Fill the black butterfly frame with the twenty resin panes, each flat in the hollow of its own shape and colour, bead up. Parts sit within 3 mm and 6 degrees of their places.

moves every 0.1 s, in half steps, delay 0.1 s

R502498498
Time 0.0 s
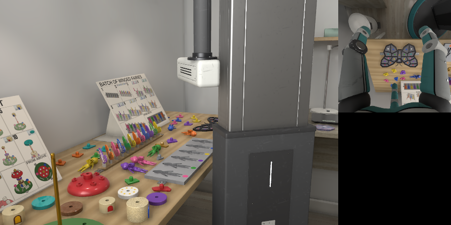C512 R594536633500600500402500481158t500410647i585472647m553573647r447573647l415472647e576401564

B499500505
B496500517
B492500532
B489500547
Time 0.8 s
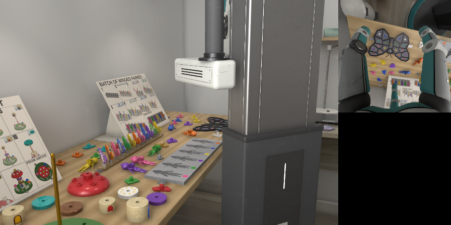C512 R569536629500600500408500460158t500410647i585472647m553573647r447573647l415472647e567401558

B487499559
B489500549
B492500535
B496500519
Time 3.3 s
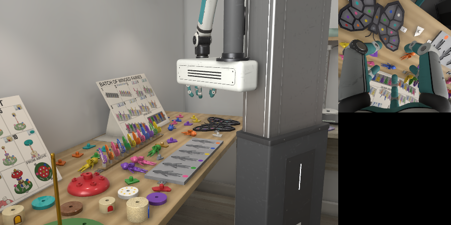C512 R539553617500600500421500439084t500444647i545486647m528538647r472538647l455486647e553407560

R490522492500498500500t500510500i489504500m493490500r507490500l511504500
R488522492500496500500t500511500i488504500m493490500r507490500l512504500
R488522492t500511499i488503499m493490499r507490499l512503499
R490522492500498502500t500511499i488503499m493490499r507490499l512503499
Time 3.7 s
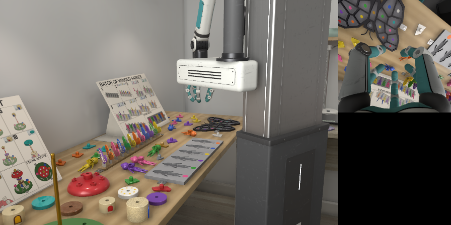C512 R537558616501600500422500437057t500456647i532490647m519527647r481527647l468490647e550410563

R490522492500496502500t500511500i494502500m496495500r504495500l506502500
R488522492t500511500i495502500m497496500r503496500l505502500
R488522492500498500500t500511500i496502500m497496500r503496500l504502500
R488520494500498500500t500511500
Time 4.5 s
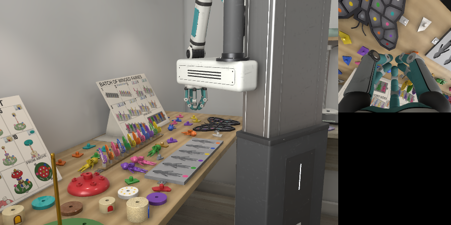C512 R531568613500600500424500435017t500479645i514496645m508512645r492512645l486496645e546415568

R500500498500498500500t500516492i480506487m488483487r512483487l520506487
Rt500499500i501499500m501501500r499501500l499499500
Rt500495503i508498504m505507504r495507504l492498504
hold
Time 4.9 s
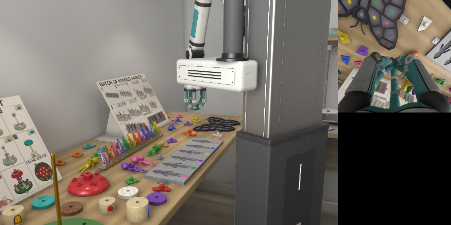C512 R531569613500600500425500434006t500486643i509496642m506508642r494508642l491496642e545415568

hold
hold
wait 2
R504498499
hold
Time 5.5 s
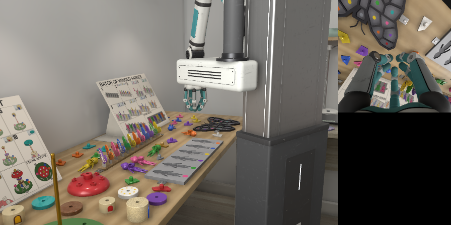C512 R531569613500600500425500434022t500481646i517494646m511515647r489515647l483494646e545415568

R502498498
hold
hold
hold
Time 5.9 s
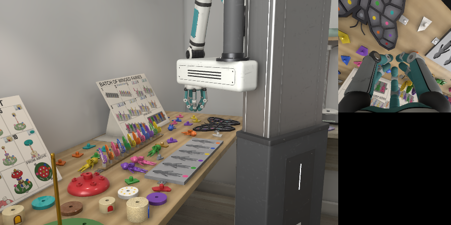C512 R531569613500600500425500434022t500481646i517494646m511515647r489515647l483494646e546415568

R502498500
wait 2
R487506478
R470516458500496500500
R453524437500492500500
R443528421500492502500
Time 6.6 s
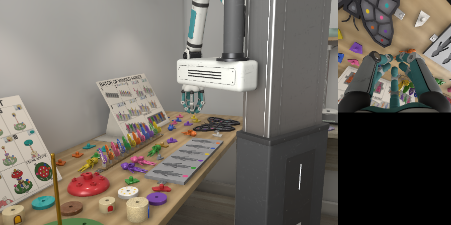C512 R526571607500600500426500432022t500481646i517494646m511515647r489515647l483494646e543416568

R440530415500492502500
R440532415500492500500
R440532417500492500500
R443532419500492502500
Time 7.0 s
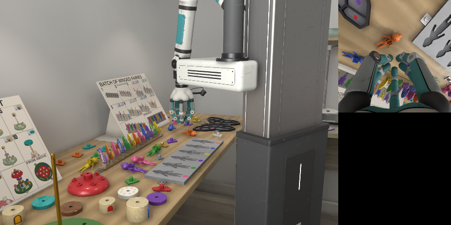C512 R513578588501600500431501428022t500481646i517494646m511515647r489515647l482494646e531418564

R449526430500494502500
R460520443498494500500
R476512465
R490506482
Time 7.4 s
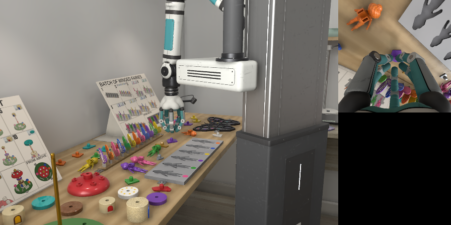C512 R502584574501600500434501425022t500481646i517494646m511515647r489515647l482494646e518422559

R496500493500500502500
hold
R502498500
hold
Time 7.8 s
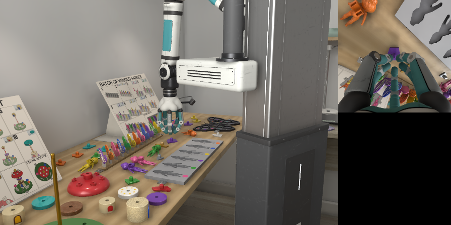C512 R501585573500600500434500425022t500481646i517494646m511515647r489515647l482494646e516422558

R502502500
R504514499
R504526501500502500500
R504530501
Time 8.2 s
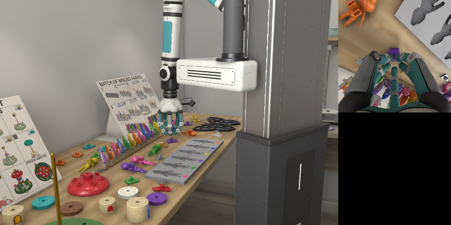C512 R501587573500600500434500425022t500481646i517494646m511515647r489515647l482494646e515424559

R502528500t500501500i499500500m499499500r501499500l501500500
R502520500t500504500i496501500m497496500r503496500l504501500
R502512500t500504500
R502504500t500504500i496501500m497496500r503496500l504501500
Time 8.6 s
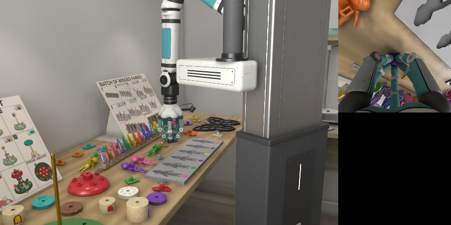C512 R501593573500600500434500425017t500483646i516495647m510513647r490513647l484495647e513429562

Rt500505500i496502500m498497500r502497500l504502500
Rt500503499i496501498m497496498r503496498l504501498
Rt500509495i487504492m493490492r507490492l513504492
R504498501t500514490i480506485m488483485r512483485l520506485
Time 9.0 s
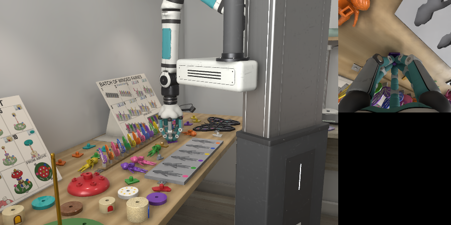C512 R501593573500600500434500425009t500486646i512496646m507510646r493509646l488496646e512430562

R508476506500506500500t500514490i479506485m487483485r512483485l521506485
R517454519500514500500m488484486
R532454540500530502500r512485487l519505486
R545470564500548502500m489484487
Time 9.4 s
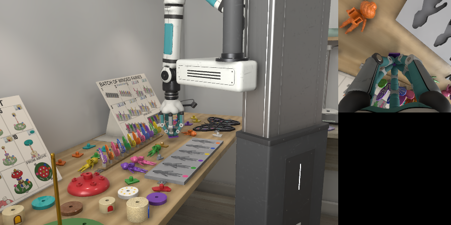C512 R504586578500600500425500434007t500487645i512497645m506509645r494508645l489497645e519423562

R557486581500560500500
R566494592500568500500
R569498595500572500500
R569498595500572500500
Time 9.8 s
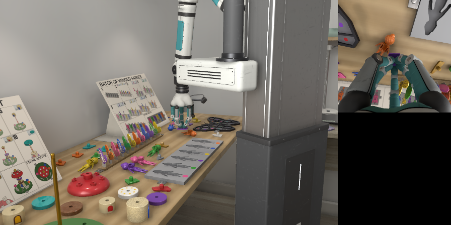C512 R516584595499600500404499472007t500487645i512497645m506509645r494508645l489497645e529423569

R566498594500570498500
R566498594500570498500
R569500595502572500500
R569498595502572500500
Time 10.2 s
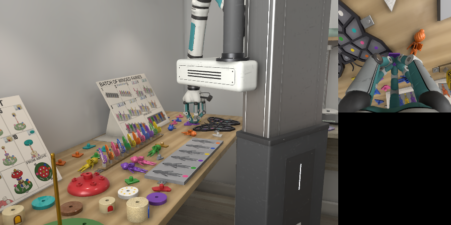C512 R531584616500600499404500527007t500487645i512497645m506509645r494508645l489497645e542427578

R566498594500570500500
R566498594500570500500
R566498594502570498500
R566498594502572498500
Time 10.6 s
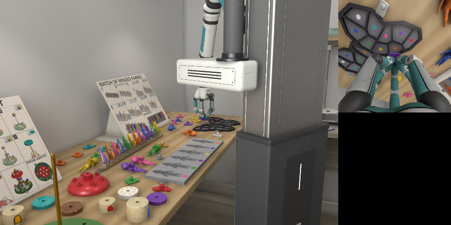C512 R546584637499600500432500573007t500487645i512497645m506509645r494508645l489497645e553433585

R566498594502572500500t500513492i480505486l519504487
R564500592502570500500
R557502579500560500500
R545508564500548500500
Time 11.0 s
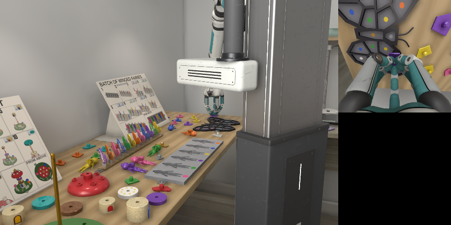C512 R560584658500600500479500598007t500487645i512497645m506509645r494508645l489496645e561443591

R530516540502532500500
R517522523502518500500
R506520509502508500500
R500512502
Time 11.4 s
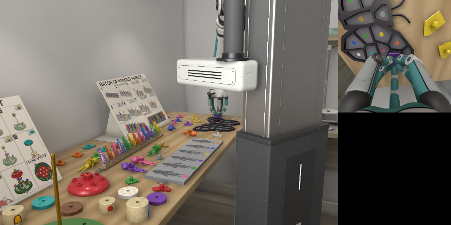C512 R566588666500600499501501600007t500487645i512497645m506509645r494508645l489496645e566452595

R500504498502500500500i479504486r512486488
hold
hold
R500498498
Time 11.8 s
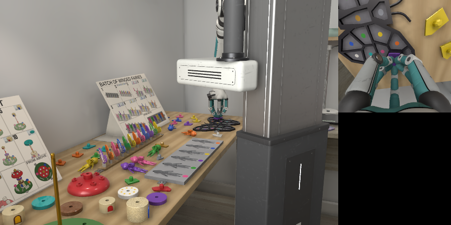C512 R566590666500600500501500600007t500487645i512496645m506509645r494508645l489496645e566454595

hold
hold
hold
R498496498
hold
R500498498
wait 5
Ri479504485l520503487
hold
R500498498500502500500
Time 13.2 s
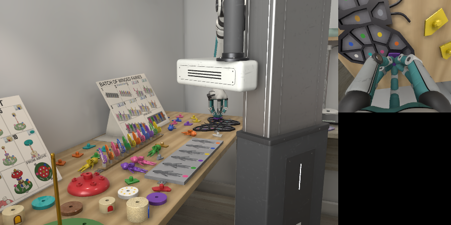C512 R566590666500600500501500600007t500487645i512496645m506509645r494508645l489496645e565454595

R498500498500508500500
R498504500500508500500t500508496i487502493m494491494r507492494l511502494
R500506500t500501500i499500500m499499500r501499500l501500500
R502506498t500499500i501500500m500501500r500501500l499500500
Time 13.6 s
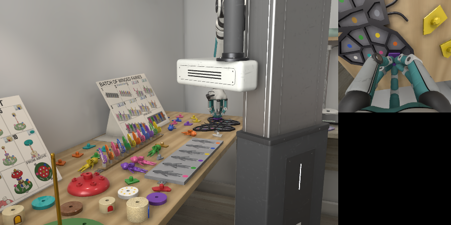C512 R566591667500600500505500600007t500486645i512496645m507509645r494508645l488496645e565455595

hold
Rt500500499i500500499m500500499r500500499l500500499
Rt500500499i500500499m500500499r500500499l500500499
R500498498
R500488498t500499499i501499499m501501499r499501499l499499499
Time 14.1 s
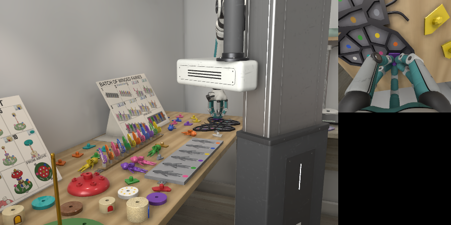C512 R566592667500600500505500600011t500484645i514496645m508510645r492510645l486496645e565455595

R500466498
R489452488t500499500i501499500m501501500
R466452469500502500500i502499501m502502501r499502501l499500501
R442452445500504500500t500499502m502503502r498503502l498500502
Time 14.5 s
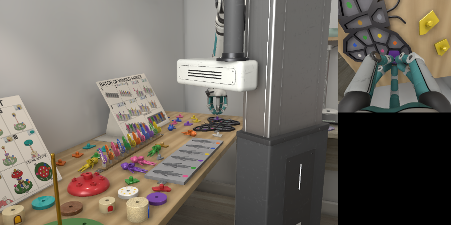C512 R564584665500600500505500600013t500483645i515495645m508511644r492511644l486495644e565450594

R422440428500506500500t500499502i503499502m502503502r498504502l497500502
R412438418500506500500t500498501m502503501
R409452414498504500500r499502501
R411470414498504500500t500499500l499499500
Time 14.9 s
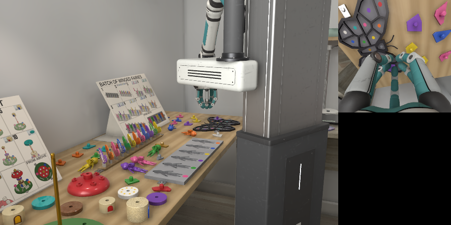C512 R546573649500600501509499600020t500482646i517494646m511514646r490514646l483495646e556433585

R411486416498506500500
R409496416498506500500
R409500416
R411498416500504502500
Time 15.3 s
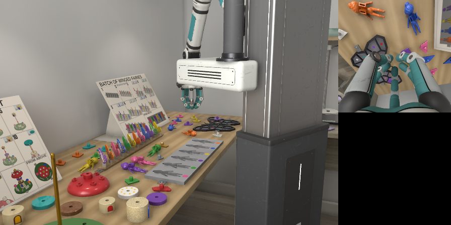C512 R526570631501600500513500599021t500481646i518494647m511515646r489515647l483494646e545424576

R411498416500506502500
R411498416498506502500
R411500416498506500500
R412498418
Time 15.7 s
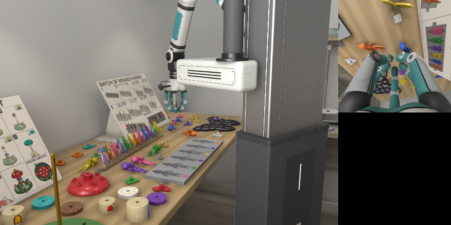C512 R506570612500600500517499598021t500481646i518494647m511515646r489515647l482494646e533420568

R412498418498504502500
R412498418498506502500
R411498416498506502500
R411498416500504502500
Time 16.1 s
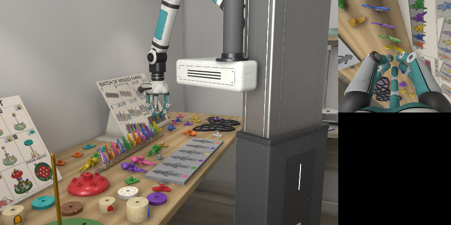C512 R485570594501600500521500598021t500481646i518494647m511515646r489515647l482494646e521419558

R412498418500504500500
R413500417498506500500
R412500418498506502500
R412498418498504502500
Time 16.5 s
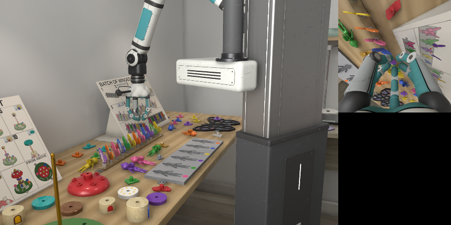C512 R465570575501600500525499597021t500481646i518494647m511515646r489515647l482494646e510420548

R412496418498504502500
R419502424498506502500
R432512437
R452516453498502500500
